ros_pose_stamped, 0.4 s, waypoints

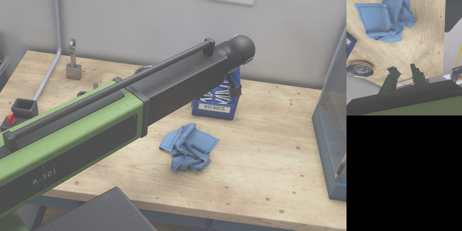R 244 -668 202, 49 30 -82, -53 85 0, 37. Camera -464 24 987, 54 -53 -65, -63 -77 10
pose: {position: {x: 0.2436, y: -0.6676, z: 0.2017}, orientation: {x: -0.264, y: 0.917, z: 0.082, w: 0.289}}
gripper: {position: 0.0370}

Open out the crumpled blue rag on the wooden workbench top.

pose: {position: {x: 0.2440, y: -0.6674, z: 0.0932}, orientation: {x: -0.264, y: 0.917, z: 0.081, w: 0.287}}
